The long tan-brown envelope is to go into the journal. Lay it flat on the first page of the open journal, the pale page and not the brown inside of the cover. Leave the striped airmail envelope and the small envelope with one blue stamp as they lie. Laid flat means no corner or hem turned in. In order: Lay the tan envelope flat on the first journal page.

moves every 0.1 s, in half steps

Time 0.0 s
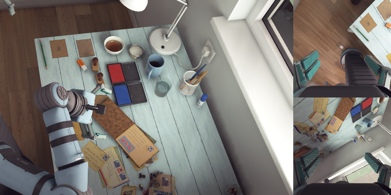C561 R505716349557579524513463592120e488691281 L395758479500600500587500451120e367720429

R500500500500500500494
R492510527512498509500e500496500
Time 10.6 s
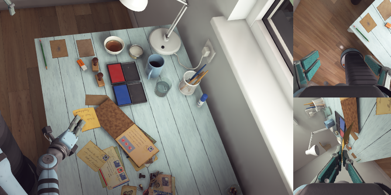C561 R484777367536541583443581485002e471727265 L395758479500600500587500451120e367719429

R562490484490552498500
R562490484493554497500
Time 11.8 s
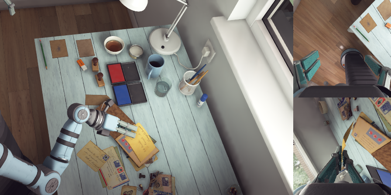C561 R533778362585553499450580534002e461764309 L395758479500600500587500451120e367720429

R562518494500540500500
R538526502501530498500
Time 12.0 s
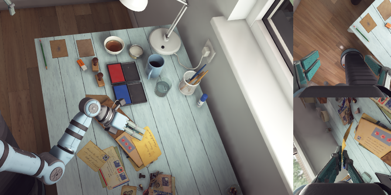C561 R541781361582554483457580542002e464763319 L395758479500600500587500451120e367720429

R505538519501516498500
R475544535
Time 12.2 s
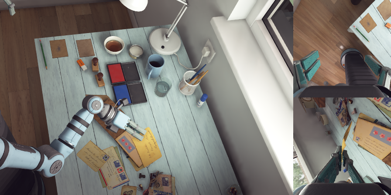C561 R541786363581554478459580544002e462763325 L395758479500600500587500451120e367720429

R460548540
R460550542
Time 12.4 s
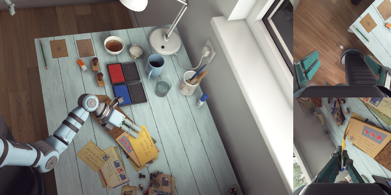C561 R537791368582554479459580544002e458765329 L395758479500600500587500451120e367719429

R463554539
R470556533
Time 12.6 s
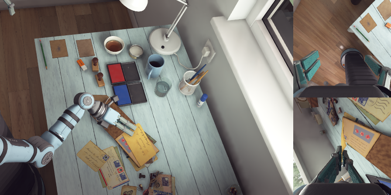C561 R533797372582553479459580544002e453766333 L395758479500600500587500451120e367719429

R476558527
R481554521502500501518
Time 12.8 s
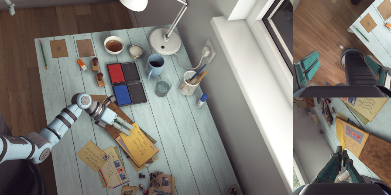C561 R531803374582553478459580544002e451766336 L395758479500600500587500451120e367719429

R489542511
R497528501502498501536
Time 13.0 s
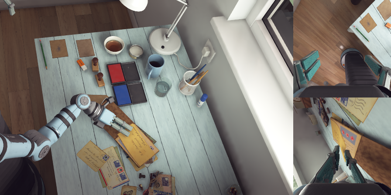C561 R530807375582553478460580544025e450766338 L395758479500600500587500451120e367719429

R501516496
R505508493
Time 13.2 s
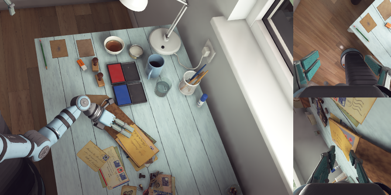C561 R530809375582553479459580544040e450766338 L395758479500600500587500451120e367719429

R504502495
R503500499
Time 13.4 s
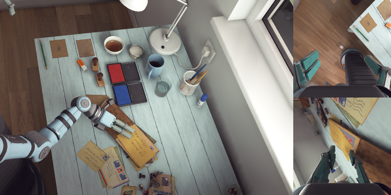C561 R531809374582554479459580544040e450766337 L395758479500600500587500451120e367719429

hold
hold
R486500509501500503500
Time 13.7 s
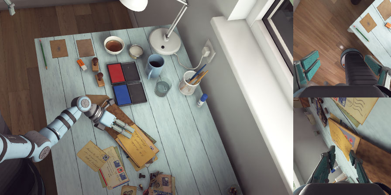C561 R531809374582554479459580544040e450766338 L395758479500600500587500451120e367719429

R472498517502500505500
R462490519503500510500
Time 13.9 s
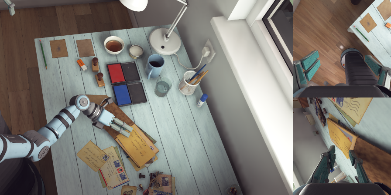C561 R529809376581555480458579545040e449766338 L395758479500600500587500451120e367719429

R459480516502498512500
R457462500502494512500
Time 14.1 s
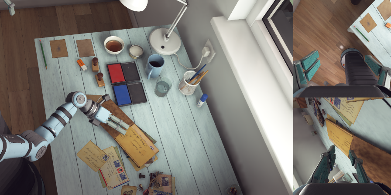C561 R525807378579558481455577545040e446767338 L395758479500600500587500451120e367719429

R455442484502490512500
R449430471502486512500
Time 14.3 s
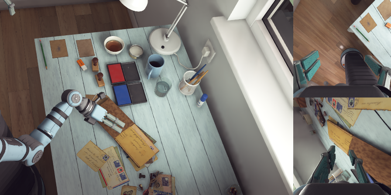C561 R518800377576563485448573544040e444770333 L395758479500600500587500451120e367719429

R443426465500484511500
R440426455499482508500
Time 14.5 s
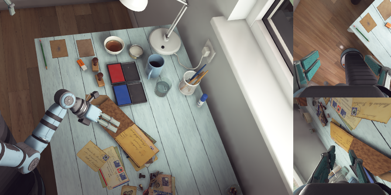C561 R512792373575566491442570541040e441771327 L395758479500600500587500451120e367719429

R444434452498482506500
R466460467497488503500
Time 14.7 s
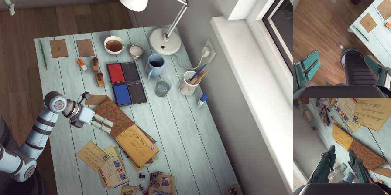C561 R505785368574568497438569537040e439773321 L395758479500600500587500451120e367719429

R490488487
hold
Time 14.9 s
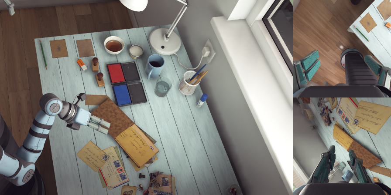C561 R504783366573568498437569535040e439773319 L394758479500600500587500451120e367719429

hold
hold
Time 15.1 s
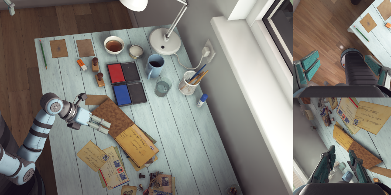C561 R504783366573568497437569535040e439773320 L395758479500600500587500451120e367719429

hold
hold
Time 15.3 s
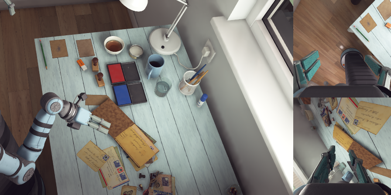C561 R504783366573568497437569535040e439773320 L395758479500600500587500451120e367719429

hold
hold
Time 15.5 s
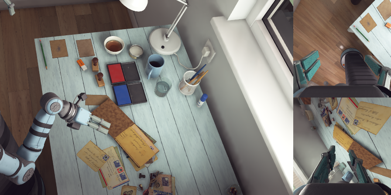C561 R504783366573568497437569535040e439773320 L395758479500600500587500451120e367719429

hold
hold
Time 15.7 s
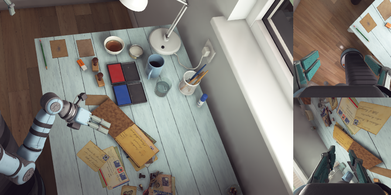C561 R504783366573568497437569535040e439773320 L395758479500600500587500451120e367719429

hold
hold
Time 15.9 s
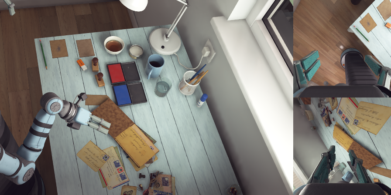C561 R504783366573568497437569535040e439773320 L395758479500600500587500451120e367719429

hold
hold
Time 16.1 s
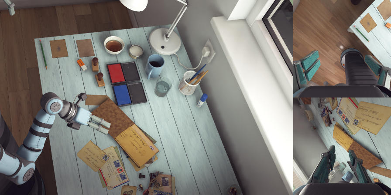C561 R504783366573568497437569535040e439773320 L395758479500600500587500451120e367719429

done
